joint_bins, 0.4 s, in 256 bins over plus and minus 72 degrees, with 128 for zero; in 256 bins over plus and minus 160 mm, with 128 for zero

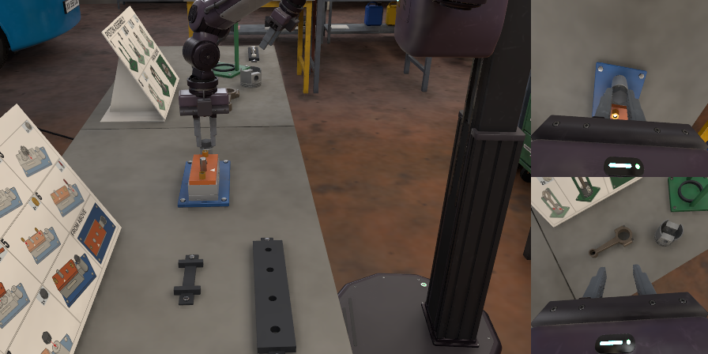R joints 79 86 -82 128 -71 -31 -33, 463 -370 200, 51 -19 -84, -34 -94 0, 45. L joints 97 12 -127 66 -60 20 -111, 580 112 79, 0 1 -100, -98 -20 0, 22. Torso joints 783. Base. Camera 369 1248 576, 5 -89 -46, -100 -6 0

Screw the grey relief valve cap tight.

129 128 129 128 127 129 129 104 134 125 117 131 137 135 65 0 126 128 128 128
